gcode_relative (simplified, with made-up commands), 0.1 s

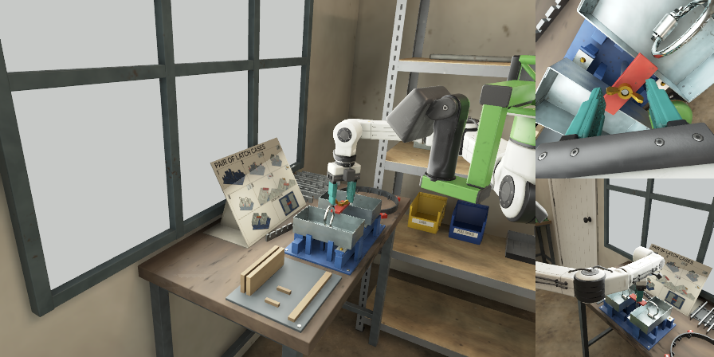R 875 -132 141, 0 0 -100, -42 -91 0, 55. Base. Camera 185 841 630, 69 -64 -34, -67 -74 2

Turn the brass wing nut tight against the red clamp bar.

G91 G1 X0.2 Y-0.1 Z-0.4 A0.2 B-0.1 C11.8 S54.8
